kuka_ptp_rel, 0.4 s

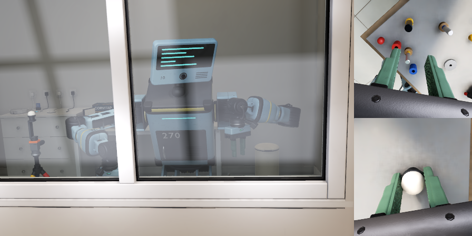R joints 117 51 -97 103 -96 80 -128, 516 -270 32, 0 0 -100, 0 -100 0, 31. L joints 118 61 -70 122 96 -105 101, 432 285 192, 1 1 -100, 64 -77 0, 37. Torso joints 329. Base. Camera 2051 221 643, -98 -12 -17, -11 99 -4

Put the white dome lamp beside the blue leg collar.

R: PTP_REL {A1 0.80, A2 -0.23, A3 0.56, A4 1.61, A5 0.55, A6 1.13, A7 1.69}
R: GRIP(0.0)
L: PTP_REL {A1 0.00, A2 0.06, A3 0.02, A4 0.06, A5 0.02, A6 0.01, A7 0.00}
